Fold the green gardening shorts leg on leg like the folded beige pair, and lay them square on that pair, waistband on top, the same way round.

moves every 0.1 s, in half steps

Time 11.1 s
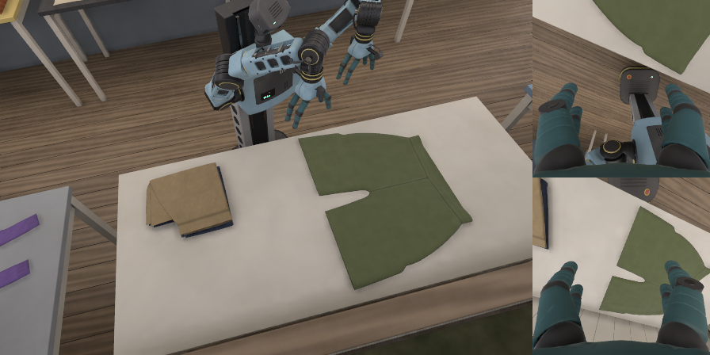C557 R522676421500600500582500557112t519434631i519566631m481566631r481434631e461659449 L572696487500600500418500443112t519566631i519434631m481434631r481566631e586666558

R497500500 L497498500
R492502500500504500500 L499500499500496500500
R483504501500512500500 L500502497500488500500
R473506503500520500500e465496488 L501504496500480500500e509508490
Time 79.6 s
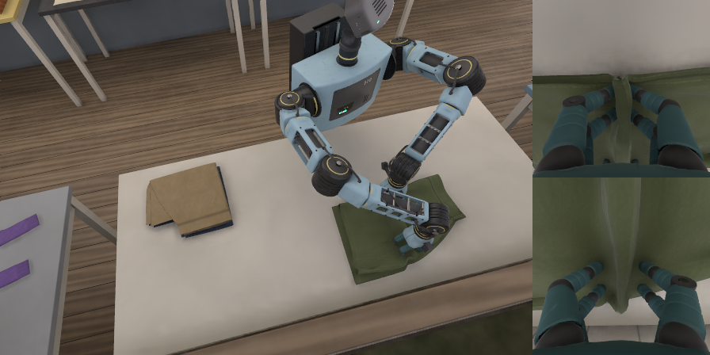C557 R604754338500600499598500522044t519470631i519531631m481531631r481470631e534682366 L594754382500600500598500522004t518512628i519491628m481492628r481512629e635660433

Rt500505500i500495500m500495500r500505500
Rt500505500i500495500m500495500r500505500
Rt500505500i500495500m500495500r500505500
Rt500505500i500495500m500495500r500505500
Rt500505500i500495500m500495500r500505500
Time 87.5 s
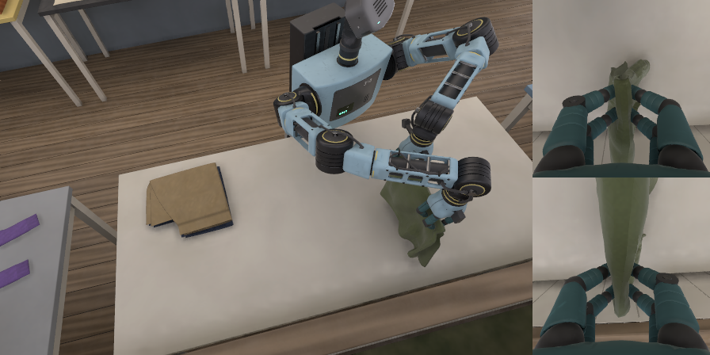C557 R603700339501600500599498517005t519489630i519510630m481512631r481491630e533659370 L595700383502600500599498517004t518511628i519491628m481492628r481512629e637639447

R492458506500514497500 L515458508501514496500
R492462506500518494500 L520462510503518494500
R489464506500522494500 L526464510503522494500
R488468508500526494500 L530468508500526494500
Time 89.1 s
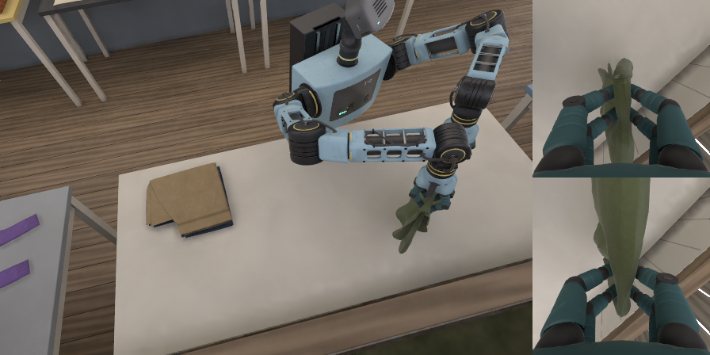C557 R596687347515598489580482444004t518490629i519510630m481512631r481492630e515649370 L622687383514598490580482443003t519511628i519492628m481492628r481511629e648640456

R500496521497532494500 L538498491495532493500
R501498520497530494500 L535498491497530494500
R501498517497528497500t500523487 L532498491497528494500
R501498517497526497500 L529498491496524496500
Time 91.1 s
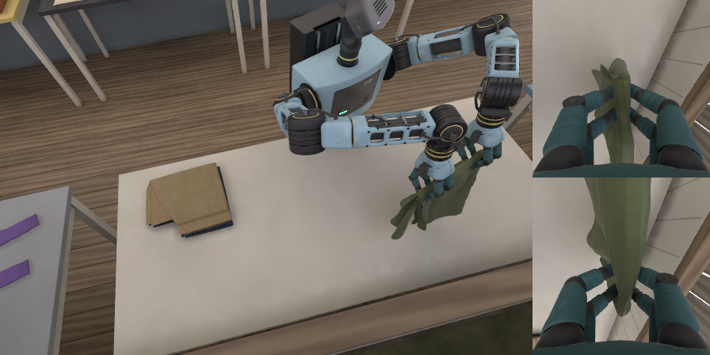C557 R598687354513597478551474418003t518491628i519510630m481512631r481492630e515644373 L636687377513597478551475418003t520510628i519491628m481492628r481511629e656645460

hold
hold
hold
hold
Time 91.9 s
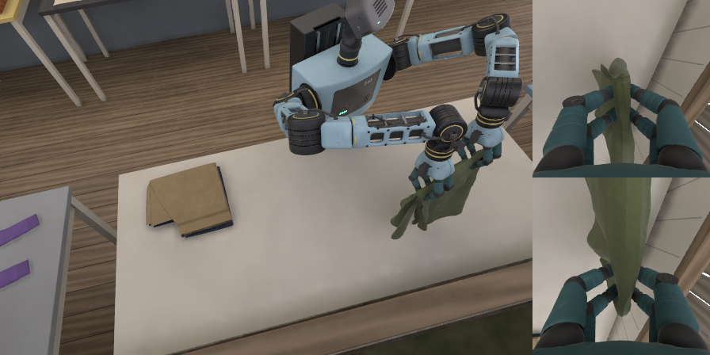C557 R598687354513597478551474418003t518491628i519510630m481512631r481492630e515644373 L636687377513597478551475418003t520510628i519491628m481492628r481511629e656645460

hold
hold
hold
hold
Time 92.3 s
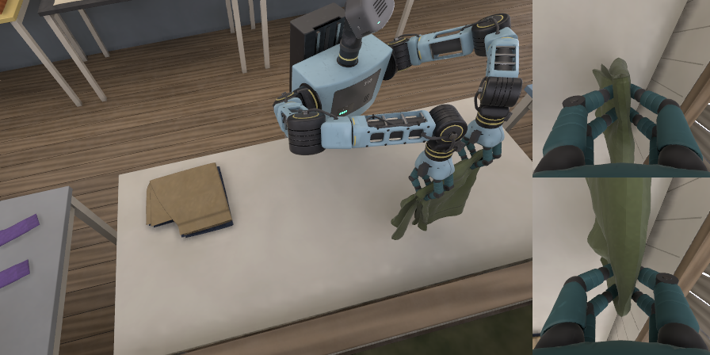C557 R598687354513597478551474418003t518491628i519510630m481512631r481492630e515644373 L636687377513597478551475418003t520510628i519491628m481492628r481511629e656645460

hold
hold
hold
hold
hold
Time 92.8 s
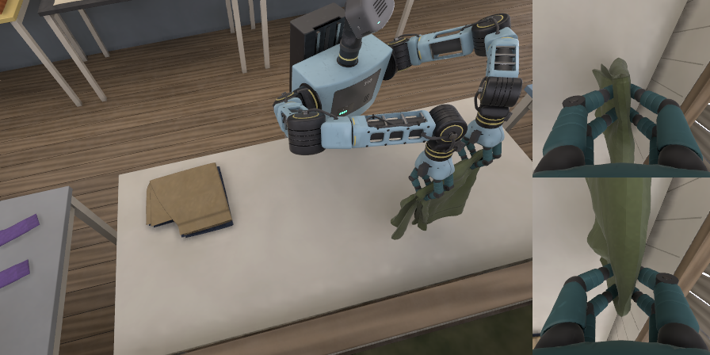C557 R598687354513597478551474418003t518491628i519510630m481512631r481492630e515644373 L636687377513597478551475418003t520510628i519491628m481492628r481511629e656645460

hold
hold
hold
hold
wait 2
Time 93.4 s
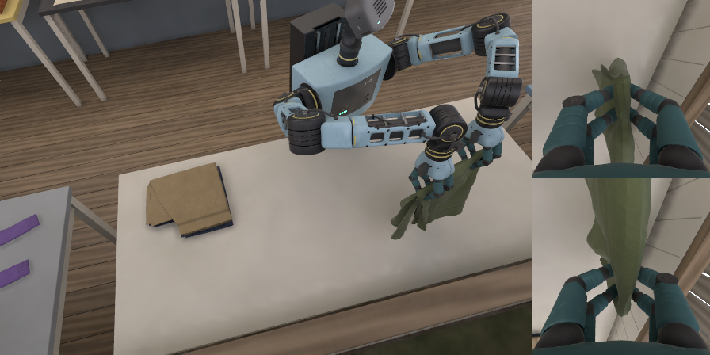C557 R598687354513597478551474418003t518491628i519510630m481512631r481492630e515644373 L636687377513597478551475418003t520510628i519491628m481492628r481511629e656645460

B499498499
B496494498
B492488497
R493496502 B488483496
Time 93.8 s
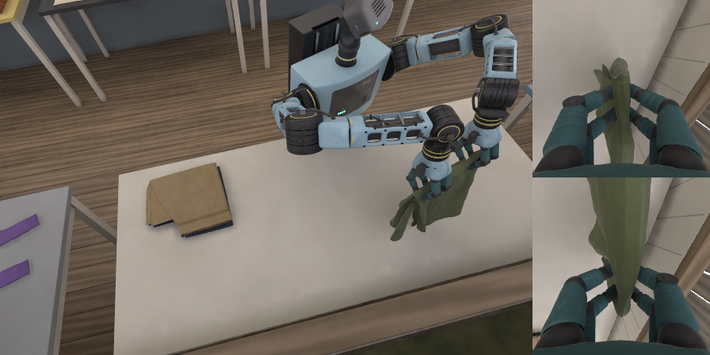C557 R595687354513597478551475418003t518491628i519510630m481512631r481492630e511644374 L633687377513597478551475418003t520510628i519491628m481492628r481511629e653645460

B484478495
B480473493
B477469491
B475465490
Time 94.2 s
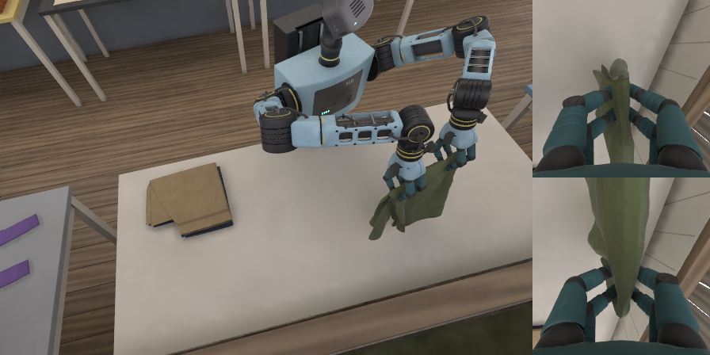C557 R578686354513597478549474417003t518491628i519510630m481512631r481492630e495644376 L617687376513597478549475417003t520510628i519491628m481492628r481511629e638645459

B472461490
B469457489
B466454488
L494496503499502499500 B464451487
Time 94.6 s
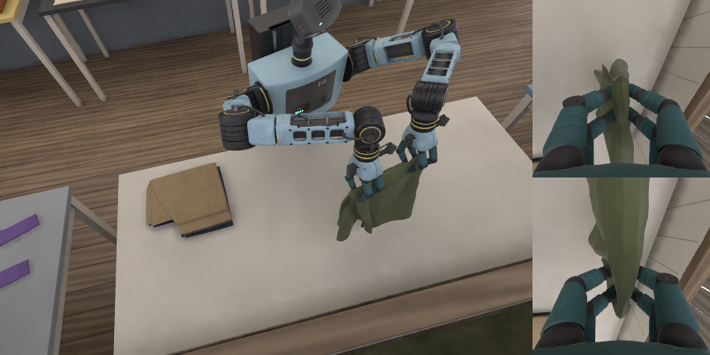C557 R551687355512597477546474415003t518491628i519510630m481512631r481492630e469644379 L591687376512597478546475415003t520510628i519491628m481492628r481511629e615645457

B462448486
B460445485
B459444485
B458443485
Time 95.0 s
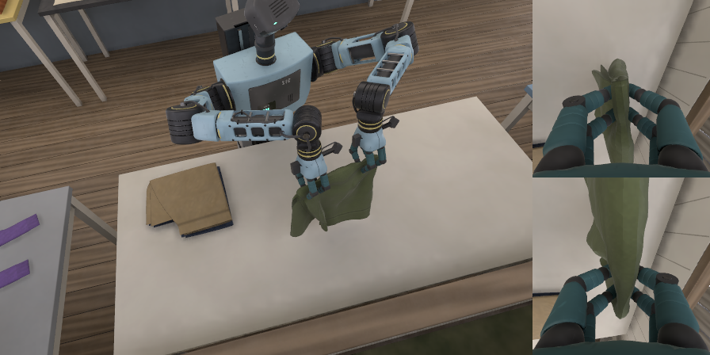C557 R516686357511597477542474413002t518491628i519510630m481512631r481492630e435644385 L556686377511597476542474413003t520510628i519491628m481492628r481511629e585645457

B458442485
B458442484
B458442484
B457442485
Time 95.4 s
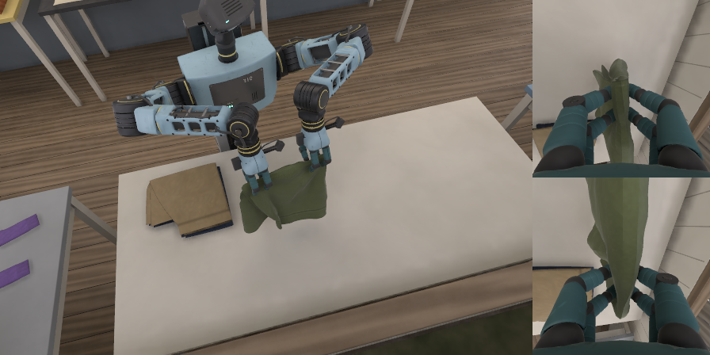C557 R479686362510597476538474411002t518491628i519510630m481512631r481492630e400644394 L520686379510597476537474411003t520510628i519491628m481492628r481511629e552645458

B458443485
R499496504499502499500 B460445485
B461447486
B463449487
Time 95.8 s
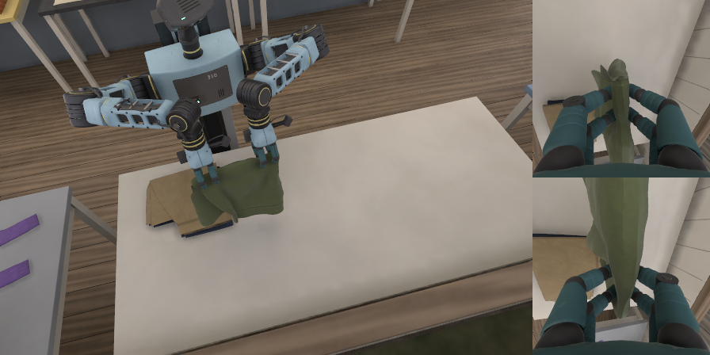C557 R443686368509596475533474409002t518491628i519510630m481512631r481492630e366644403 L485686383509597476533474409003t520510628i519491628m481492628r481511629e521645460

B465451487
R500498503 B467454487
B469458489
B472462490
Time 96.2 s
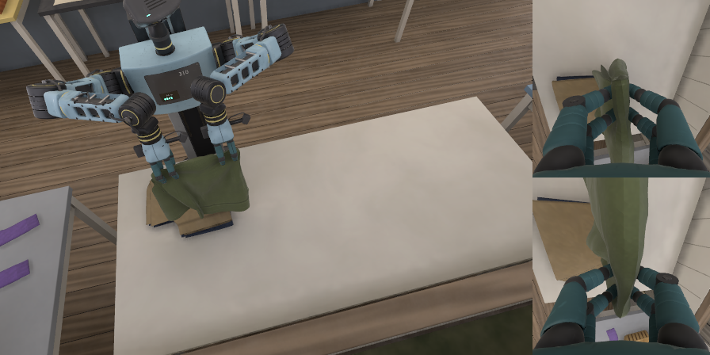C557 R414686373508596475530474408003t517491628i519510630m481512631r481492630e338644412 L456686387508597475530474408003t520510628i519491628m481492628r481511629e496645463

B476466491
B479471492
B482476494
B486480495
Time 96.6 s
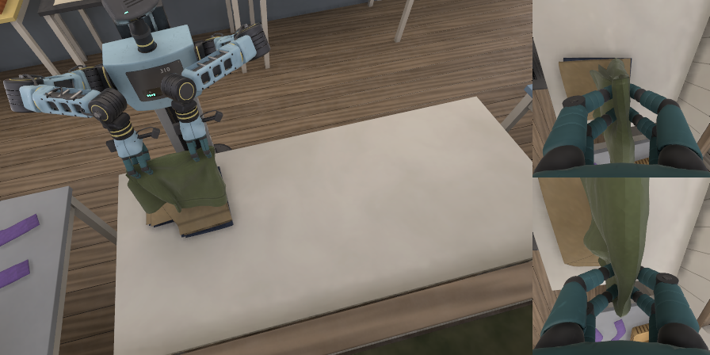C557 R395686378508596475528474408003t517491628i519510630m481512631r481492630e320644419 L438686391508597475528474407003t520510628i519491628m481492628r481511629e479645466

B489485496
B493490497
hold
Rt501523487
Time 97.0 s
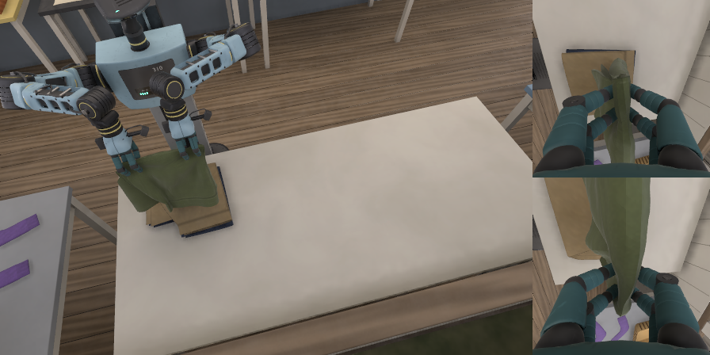C557 R389686380508596475527474407003t517491628i519510630m481512631r481492630e314644421 L431686392507597475527474407003t520510628i519491628m481492628r481511629e473645467

hold
hold
R497496506500500500500
hold
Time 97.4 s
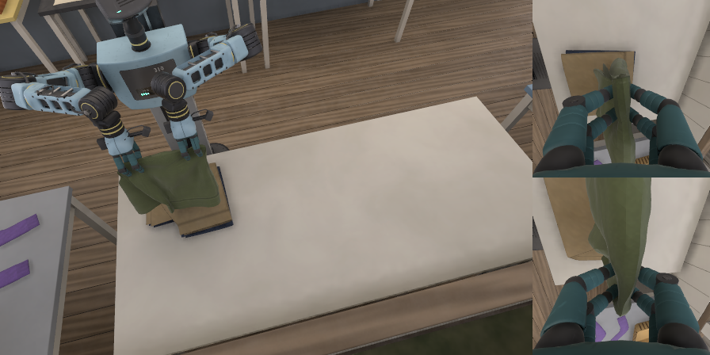C557 R390686380507597475527474407003t518491628i519510630m481512631r481492630e314644421 L432686392507597475527474407003t520510628i519491628m481492628r481511629e474645467

hold
hold
hold
hold
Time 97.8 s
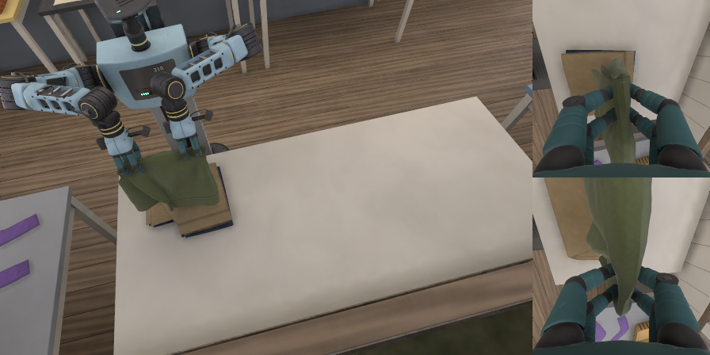C557 R390686380507597475527474407003t518491628i519510630m481512631r481492630e314644421 L432686392507597475527474407003t520510628i519491628m481492628r481511629e474645467

hold
hold
hold
hold
